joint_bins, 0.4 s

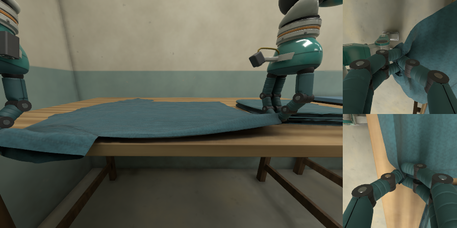R joints 111 87 -73 121 -78 88 -119, 438 -253 48, -6 -1 -100, 100 0 -6, 0, tips 0 -4 146, 12 10 147, -12 9 146. L joints 106 94 -68 135 -67 90 66, 329 255 52, -25 0 -97, 97 0 -25, 0, tips 0 5 146, 12 -6 146, -12 -6 146. Torso joints 326. Base. Head 0 15. Camera 182 0 116, 97 0 -26, 0 -100 0

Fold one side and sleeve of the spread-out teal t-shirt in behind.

131 136 125 144 132 125 136 0 128 128 128 128 128 128 128 128 128 126 132 129 135 139 130 131 0 128 128 128 128 128 128 128 128 128 128 128 128 128 128 128
